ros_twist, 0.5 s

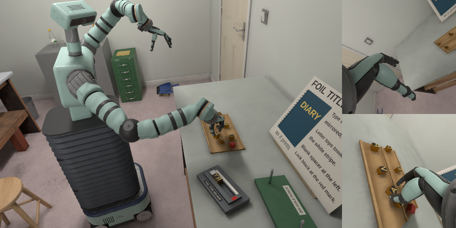R 587 -454 893, 0 0 -100, 93 37 0, 16, tips 13 19 104, 13 60 105, 5 36 62. L 465 -52 1191, 0 0 -100, -100 0 0, 81, tips 13 10 103, 18 -89 104, 3 -90 105. Base. Camera 219 -1188 1554, 18 81 -56, 95 -28 -10

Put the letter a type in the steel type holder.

right_twist: {linear: {x: 0.001, y: 0.000, z: -0.023}, angular: {x: 0.00, y: 0.00, z: -0.02}}
right_gripper: {position: 0.007}
right_thumb: {thumb_x: -0.001, thumb_y: 0.010, thumb_z: 0.001}
right_index: {index_x: -0.001, index_y: -0.012, index_z: 0.001}
right_middle: {middle_x: 0.000, middle_y: 0.000, middle_z: 0.002}
left_twist: {linear: {x: 0.000, y: 0.000, z: 0.000}, angular: {x: 0.00, y: 0.00, z: 0.00}}
left_gripper: {position: 0.081}
left_thumb: {thumb_x: 0.000, thumb_y: 0.000, thumb_z: 0.000}
left_index: {index_x: 0.000, index_y: 0.000, index_z: 0.000}
left_middle: {middle_x: 0.000, middle_y: 0.000, middle_z: 0.000}
cmd_vel: {linear: {x: 0.000, y: 0.000}, angular: {z: 0.000}}
